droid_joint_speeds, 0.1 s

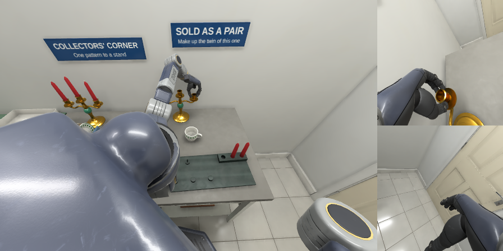R joints -26 72 86 123 -39 -103 -86, 399 -338 192, 0 0 -100, 100 0 0, 96, tips 15 -12 123, 21 106 124, 4 106 125, -13 107 122, -28 104 102. L joints 62 73 -26 31 56 -81 -57, 519 643 185, -1 0 -100, -99 16 1, 25, tips 14 -27 124, 24 -67 126, 6 -67 125, -10 -43 56, -22 -41 51. Torso joints 622. Base. Head 55 46. Camera 81 69 664, 39 57 -72, 82 -57 0

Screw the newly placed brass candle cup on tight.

[-0.01, 0.01, -0.02, -0.01, -0.02, 0.00, 0.02, 0.00, 0.000, 0.000, 0.000, 0.000, 0.000, 0.000, 0.000, 0.000, 0.000, 0.000, 0.000, 0.000, 0.000, 0.000, 0.000, 0.06, -0.47, -0.03, 1.03, -0.92, 0.26, 1.86, 0.68, 0.000, 0.000, 0.000, 0.000, 0.000, 0.000, 0.000, 0.000, 0.000, 0.000, 0.000, 0.000, 0.000, 0.000, 0.000, -0.005, 0.000, 0.000, 0.00, 0.00, 0.00]
